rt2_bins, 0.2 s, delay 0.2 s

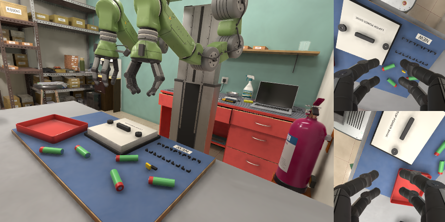R 473 -106 214, 4 -8 -100, 88 47 0, 36, tips 18 -26 146, 18 26 147, -18 26 147, -18 -26 147. L 480 109 214, 8 3 -100, -38 93 0, 36, tips 18 26 146, 18 -25 146, -18 -25 146, -18 25 146. Base. Camera 878 488 314, -78 -55 -28, -59 80 9

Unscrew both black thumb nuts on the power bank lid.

0 128 128 122 128 128 128 182 128 128 128 128 128 128 128 128 128 128 128 128 128 128 122 128 128 128 183 128 128 128 128 128 128 128 128 128 128 128 128 128 128 128
